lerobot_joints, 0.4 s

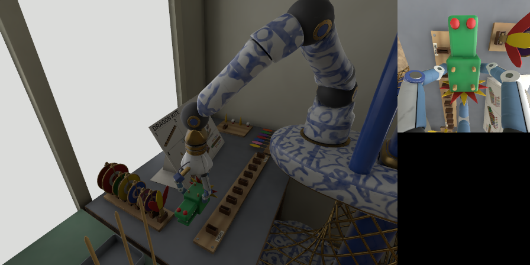R joints -81 47 -30 97 32 45 58, 307 431 129, 0 1 -100, 93 -36 -1, 59, tips 0 -39 146, 34 19 146, -30 17 146. Torso joints 570. Base. Camera -22 799 592, 58 -67 -46, -77 -63 -4
{"j1.pos": -81.1, "j2.pos": 46.7, "j3.pos": -29.6, "j4.pos": 96.7, "j5.pos": 31.7, "j6.pos": 44.5, "j7.pos": 57.6, "grip.pos": 42, "thumb_x.pos": 0.0, "thumb_y.pos": -39.3, "thumb_z.pos": 146.5, "index_x.pos": 33.9, "index_y.pos": 19.3, "index_z.pos": 146.3, "middle_x.pos": -29.8, "middle_y.pos": 17.0, "middle_z.pos": 146.3, "t1.pos": 569.6, "forward.pos": 0.0, "left.pos": 0.0, "turn_left.pos": 0.0}

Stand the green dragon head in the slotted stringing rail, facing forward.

{"j1.pos": -82.9, "j2.pos": 49.0, "j3.pos": -29.2, "j4.pos": 93.6, "j5.pos": 32.3, "j6.pos": 44.8, "j7.pos": 61.7, "grip.pos": 31, "thumb_x.pos": 0.0, "thumb_y.pos": -27.2, "thumb_z.pos": 143.7, "index_x.pos": 22.8, "index_y.pos": 6.3, "index_z.pos": 142.3, "middle_x.pos": -24.0, "middle_y.pos": 12.2, "middle_z.pos": 144.3, "t1.pos": 569.6, "forward.pos": 0.1, "left.pos": 0.0, "turn_left.pos": 0.0}
